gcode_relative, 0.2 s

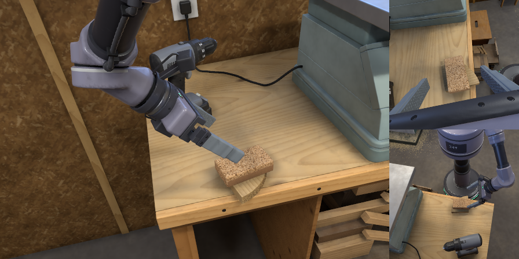R 530 164 135, 13 -64 -76, -98 -20 0, 110. Camera 79 255 508, 79 -8 -60, -18 -98 -11

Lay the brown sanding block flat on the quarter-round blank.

G91 G1 X-0.8 Y3.6 Z13.7
